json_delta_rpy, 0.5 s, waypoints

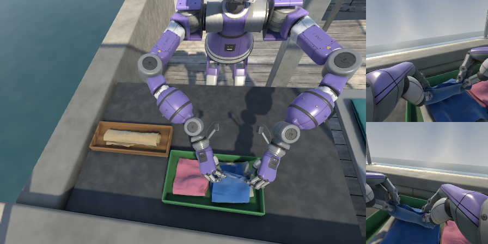R 685 -11 884, 21 53 -82, 97 0 24, 0, tips 13 42 125, 26 48 125, 2 51 127, -13 47 122. L 685 90 883, 21 -48 -85, -97 0 -24, 0, tips 17 -42 123, 21 -58 125, 4 -57 124, -12 -52 122. Base. Camera 909 -49 1647, -51 -16 -85, -14 98 -11

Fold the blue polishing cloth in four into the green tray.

{"right": {"position": {"x": -19.0, "y": -9.9, "z": -9.1}, "rotation": {"roll": 0.0, "pitch": -3.5, "yaw": 1.7}, "thumb": {"thumb_x": 4.7, "thumb_y": 27.3, "thumb_z": -12.3}, "index": {"index_x": -6.8, "index_y": -13.3, "index_z": -6.3}, "middle": {"middle_x": 2.4, "middle_y": -11.6, "middle_z": -6.2}, "ring": {"ring_x": 0.0, "ring_y": 0.7, "ring_z": 0.0}}, "left": {"position": {"x": -21.9, "y": -11.6, "z": -9.7}, "rotation": {"roll": -0.2, "pitch": -3.5, "yaw": 0.0}, "thumb": {"thumb_x": 1.2, "thumb_y": -22.1, "thumb_z": -11.1}, "index": {"index_x": -1.4, "index_y": 16.6, "index_z": -6.7}, "middle": {"middle_x": 0.2, "middle_y": 5.8, "middle_z": -2.4}, "ring": {"ring_x": 0.0, "ring_y": 0.1, "ring_z": 0.0}}, "base": {"forward": -0.1, "left": 0.0, "turn_left": 0.0}}
